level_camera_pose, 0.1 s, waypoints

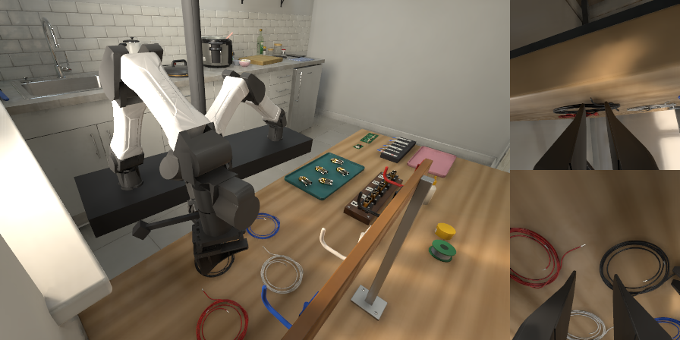R -91 441 344, 12 99 -1, -22 3 98, 40. L -98 496 468, 38 60 -70, 88 -1 47, 21. Camera 1308, 2 52 85, 100 -4 0
R477610336512599499478503598040 L476624367538560430588499547021

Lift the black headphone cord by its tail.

L475624367537560429588500547000
